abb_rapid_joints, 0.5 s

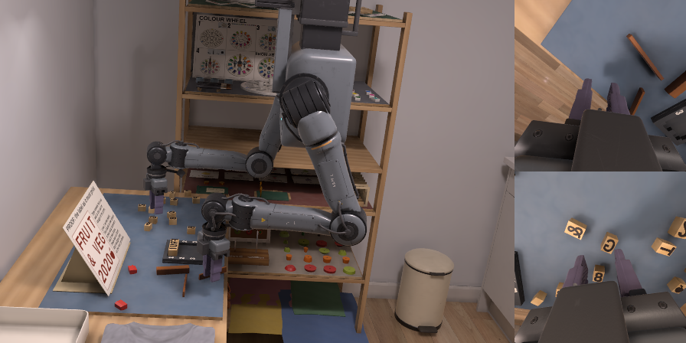R joints 12 -2 2 84 -14 -97 -17, 499 -229 77, -1 1 -100, 49 -87 -1, 42. L joints -30 5 -8 125 4 -94 44, 256 218 82, 0 0 -100, 63 -78 0, 26. Torso joints 641. Base. Camera 158 1669 920, -1 -94 -33, -100 -2 8
T_ROB_R: MoveAbsJ [11.8,-1.6,2.2,84.3,-14.5,-96.7,-16.7], vmax, fine, tool0;
T_ROB_R: g_MoveTo 41.8;
T_ROB_L: MoveAbsJ [-30.3,4.6,-7.5,124.7,3.6,-93.8,44.2], vmax, fine, tool0;
T_ROB_L: g_MoveTo 25.7;
Set_torso [641.1];
Set_base [0.0,0.0,0.0];

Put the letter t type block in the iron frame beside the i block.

T_ROB_R: MoveAbsJ [19.4,3.2,9.6,72.8,-5.2,-92.5,-7.8], vmax, fine, tool0;
T_ROB_L: MoveAbsJ [-30.4,4.6,-7.5,124.8,3.6,-93.8,44.2], vmax, fine, tool0;
Set_base [-0.1,0.2,0.0];
